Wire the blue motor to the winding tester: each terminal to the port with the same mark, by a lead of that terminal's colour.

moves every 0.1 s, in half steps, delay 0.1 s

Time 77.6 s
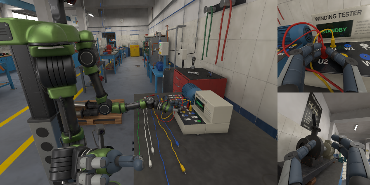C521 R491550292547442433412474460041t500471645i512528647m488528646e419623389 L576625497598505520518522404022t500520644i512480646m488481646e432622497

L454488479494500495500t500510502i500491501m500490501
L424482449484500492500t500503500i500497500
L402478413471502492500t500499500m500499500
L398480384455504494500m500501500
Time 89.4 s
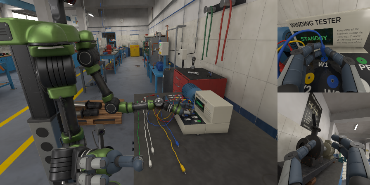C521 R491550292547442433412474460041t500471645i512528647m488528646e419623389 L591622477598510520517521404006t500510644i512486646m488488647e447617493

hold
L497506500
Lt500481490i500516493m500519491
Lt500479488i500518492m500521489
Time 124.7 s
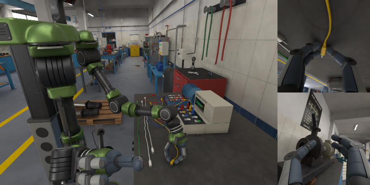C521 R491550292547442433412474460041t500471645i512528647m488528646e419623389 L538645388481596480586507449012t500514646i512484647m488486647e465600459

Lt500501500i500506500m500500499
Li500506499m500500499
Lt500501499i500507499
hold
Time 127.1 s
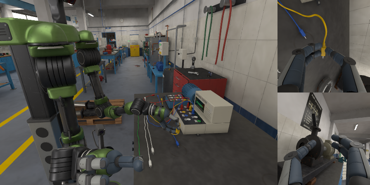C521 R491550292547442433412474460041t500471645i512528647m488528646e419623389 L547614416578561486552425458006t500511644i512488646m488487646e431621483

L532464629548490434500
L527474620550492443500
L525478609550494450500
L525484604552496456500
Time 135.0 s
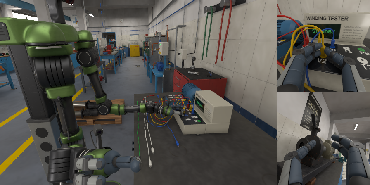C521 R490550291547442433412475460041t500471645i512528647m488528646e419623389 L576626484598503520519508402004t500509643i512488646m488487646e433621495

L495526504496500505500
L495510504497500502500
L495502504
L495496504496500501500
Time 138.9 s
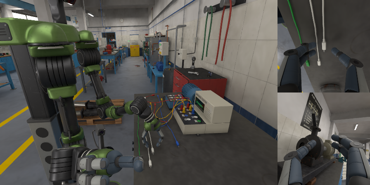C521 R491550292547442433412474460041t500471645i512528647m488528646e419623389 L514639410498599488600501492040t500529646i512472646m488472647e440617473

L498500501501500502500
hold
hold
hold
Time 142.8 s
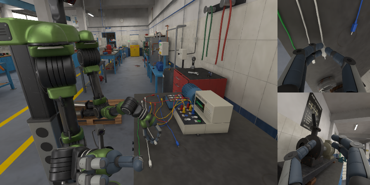C521 R491550292547442433412474460041t500471645i512528647m488528646e419623389 L519629413540591485591459491004t500511644i512491645m488489647e428621481

L570414560528506411500t500482491i500513495m500517492
L579424568539506416500
L584434575547504420500
L586444578556504425500i500512494
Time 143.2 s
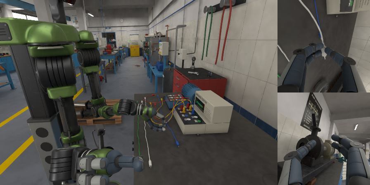C521 R491550292547442433412474460041t500471645i512528647m488528646e419623389 L532615423576565497563425478003t500511644i512491645m488489647e423622488

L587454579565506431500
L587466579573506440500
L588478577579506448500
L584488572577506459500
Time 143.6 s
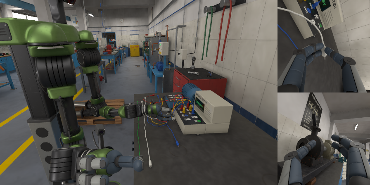C521 R491550292547442433412474460041t500471645i512528647m488528646e419623389 L547608436594532513534423447003t500510644i512491645m488488647e423623490

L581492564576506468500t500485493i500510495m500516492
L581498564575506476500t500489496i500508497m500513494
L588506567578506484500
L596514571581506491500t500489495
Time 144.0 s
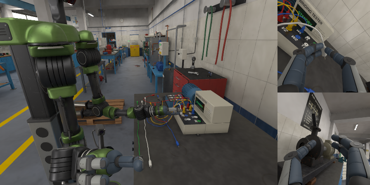C521 R491550292547442433412474460041t500471645i512528647m488528646e419623389 L561607446598511519522447418004t500511644i512491645m488488647e427622490

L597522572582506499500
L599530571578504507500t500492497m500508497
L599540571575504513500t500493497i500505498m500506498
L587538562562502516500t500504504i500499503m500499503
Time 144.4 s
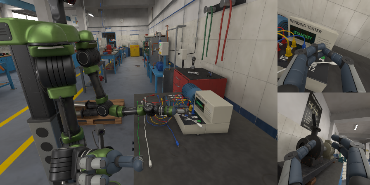C521 R491550292547442433412474460041t500471645i512528647m488528646e419623389 L577611457598503519519488403000t500503641i512496644m488497644e437620489

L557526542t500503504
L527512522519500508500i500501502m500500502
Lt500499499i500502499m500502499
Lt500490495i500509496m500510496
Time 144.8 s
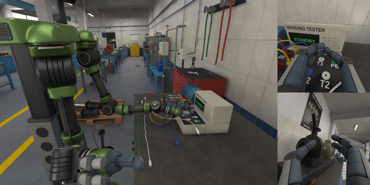C521 R491550292547442433412474460041t500471645i512528647m488528646e419623389 L584615462598505519519506402000t500506645i512495646m488496647e443619489

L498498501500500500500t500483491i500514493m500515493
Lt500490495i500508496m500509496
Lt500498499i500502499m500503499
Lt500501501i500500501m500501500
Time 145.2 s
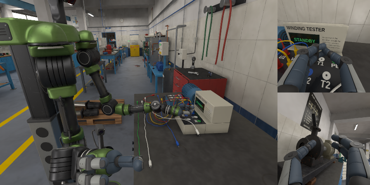C521 R491550292547442433412474460041t500471645i512528647m488528646e419623389 L585615462598505519519506402000t500504644i512497645m488498646e443619489

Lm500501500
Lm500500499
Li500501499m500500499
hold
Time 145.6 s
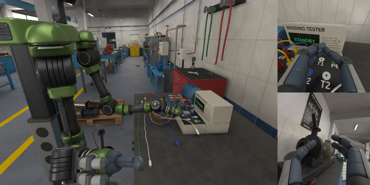C521 R491550292547442433412474460041t500471645i512528647m488528646e419623389 L585615462598505519519506402000t500505645i512497646m488497646e443619489

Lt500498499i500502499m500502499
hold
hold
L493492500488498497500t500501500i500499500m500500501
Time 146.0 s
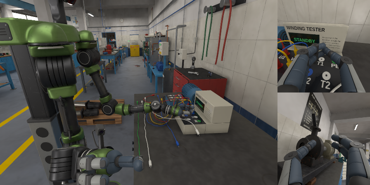C521 R491550292547442433412474460041t500471645i512528647m488528646e419623389 L585615462598505519519506402000t500505644i512497646m488497646e443619489

L489486496475494494500t500513502i500487502m500487502
L484480489456490491500t500529502i500472501m500472501
L483476480443488490500t500534501i500466500m500467500
L482476473433486491500i500474499m500474499
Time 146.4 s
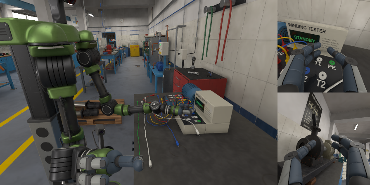C521 R491550292547442433412474460041t500471645i512528647m488528646e419623389 L583612461597505522523486404039t500530647i512473648m488474648e442619489

L482480466422482496500t500512499
L484488459414478505500
L488496457417476513500
L490502460424476519500
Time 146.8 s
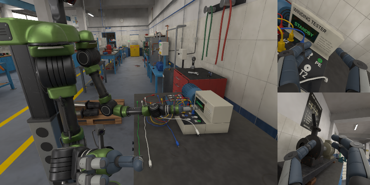C521 R491550292547442433412474460041t500471645i512528647m488528646e419623389 L581610455595516528532447422065t500542646i512459647m488460647e443618485

L493506460429476526500
L496508458427474533500
L500508453421472542500
L503510450421472552500
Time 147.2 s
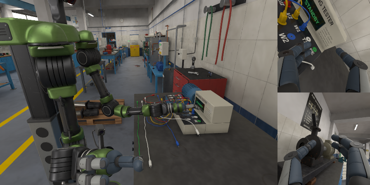C521 R491550292547442433412474460041t500471645i512528647m488528646e419623389 L580612448586543529551428454065t500542646i512459647m488459647e448616479

L504514449424472562500
L506518451431476572500
L508522454437480580500
L510528460445488586500
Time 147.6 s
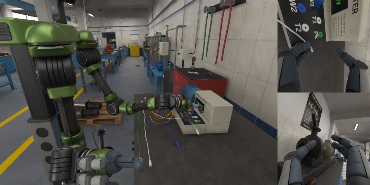C521 R491550292547442433412474460041t500471645i512528647m488528646e419623389 L582616440560578516580441491066t500542646i512459647m488459647e461608472

L510532467451492587500
L511534474463498580500
L511530484475500566500
L508522491486502548500
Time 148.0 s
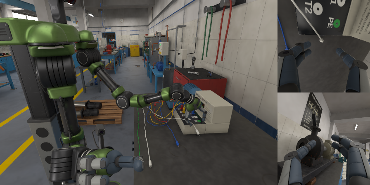C521 R491550292547442433412474460041t500471645i512528647m488528646e419623389 L583622435520598497598480503066t500542646i512459647m488459647e478594469

L503514498493502530500
hold
L498500501498502507500
hold
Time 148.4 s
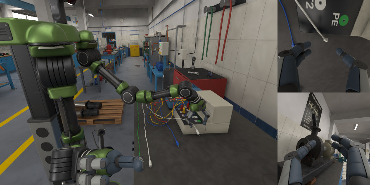C521 R491550292547442433412474460041t500471645i512528647m488528646e419623389 L583624434506600494600494503066t500542646i512459647m488459647e484588469

hold
hold
L498512504
L498526504
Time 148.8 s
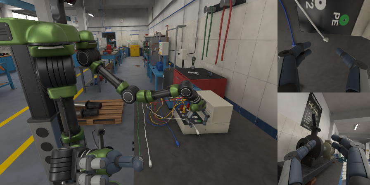C521 R491550292547442433412474460041t500471645i512528647m488528646e419623389 L584624434506600493600494502066t500542646i512459647m488459647e484587469

L498548504
L498566504
L496576505
L494578505
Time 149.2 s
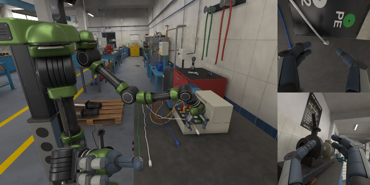C521 R491550292547442433412474460041t500471645i512528647m488528646e419623389 L584634435506600494600495502066t500542646i512459647m488459647e483589469

L488566504498500501500
L480552503500500503500
L468538501499500508500
L459526498500500513500
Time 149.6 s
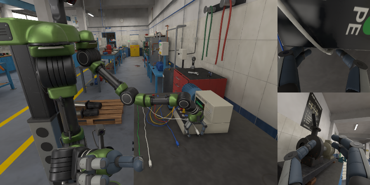C521 R491550292547442433412474460041t500471645i512528647m488528646e419623389 L581643435504600493600496502066t500542646i512459647m488459647e481591470

L454514495499500518500
L451506492500500520500
L449500488500500520500
L449496486500500520500
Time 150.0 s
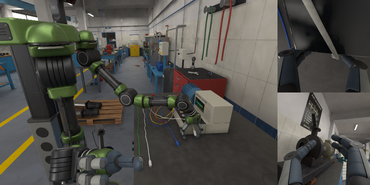C521 R491550292547442433412474460041t500471645i512528647m488528646e419623389 L574645433494600493600506502066t500542646i512459647m488459647e479593470

L448496484499500518500
L450496483499500518500
L452496483500500517500
L458498484499500516500
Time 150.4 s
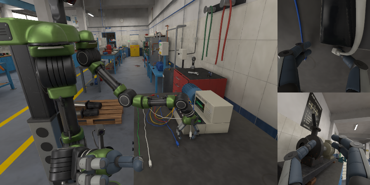C521 R491550292547442433412474460041t500471645i512528647m488528646e419623389 L566644431485599493599515502066t500543646i512459647m488459647e478593469

L466498488
L477500492
L486502498t500499500
hold
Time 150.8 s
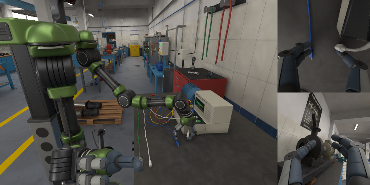C521 R491550292547442433412474460041t500471645i512528647m488528646e419623389 L562644429481598493598519502066t500543646i512459647m488459647e477594468

hold
Lt500499500
hold
Lt500498500
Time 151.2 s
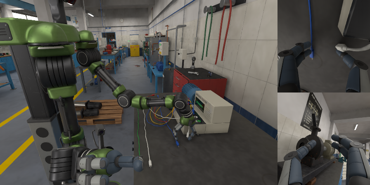C521 R491550292547442433412474460041t500471645i512528647m488528646e419623389 L562644429481598493598519502066t500542645i512459647m488459647e477594468

hold
hold
hold
L510500503500500497500t500499500
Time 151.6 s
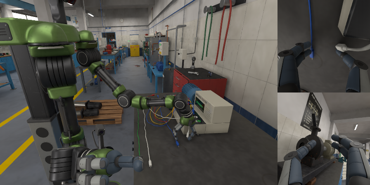C521 R491550292547442433412474460041t500471645i512528647m488528646e419623389 L562644429481598492598519502065t500542645i512459647m488459647e477594468

L521500504501500492500
L531500512501500484500
L533498520500500477500t500501500
L522500533499500476500t500501500
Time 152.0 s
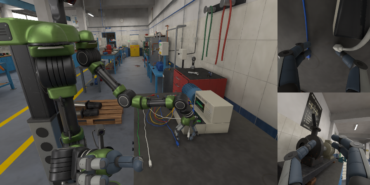C521 R491550292547442433412474460041t500471645i512528647m488528646e419623389 L566644430487599493599513502064t500541645i512459647m488459647e477595468

L506502541499500476500t500501500
L484502539500500483500t500501500
L467502530
L455500516
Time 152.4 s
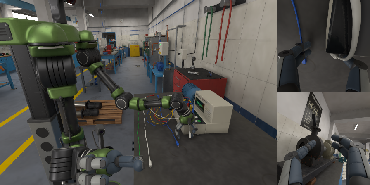C521 R491550292547442433412474460041t500471645i512528647m488528646e419623389 L566645435498600493600502502065t500542645i512459647m488459647e471601472

L448500507
L446498501
L446500498
L452500496501500502500
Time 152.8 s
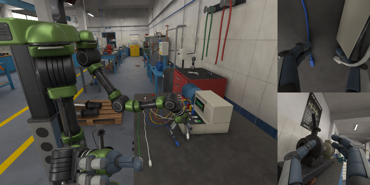C521 R491550292547442433412474460041t500471645i512528647m488528646e419623389 L558645436499600493600501502065t500542645i512459647m488459647e464607474

L458500497501500504500
L470498497
hold
L490498500
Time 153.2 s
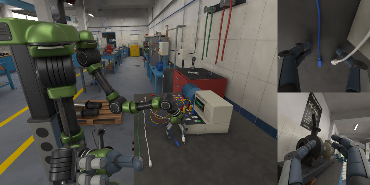C521 R491550292547442433412474460041t500471645i512528647m488528646e419623389 L553645435497600493600503502065t500542645i512459647m488459647e461609474

hold
hold
hold
hold
